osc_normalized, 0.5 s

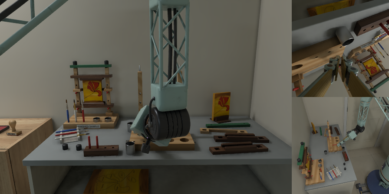R 712 126 73, 47 77 -42, -55 63 55, 6. Base. Camera 133 -440 402, 72 65 -23, 67 -74 -2

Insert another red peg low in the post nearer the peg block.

[0.050, 0.042, 0.003, 0.000, 0.000, 0.000, 0.99, 0.000, 0.000, 0.000]
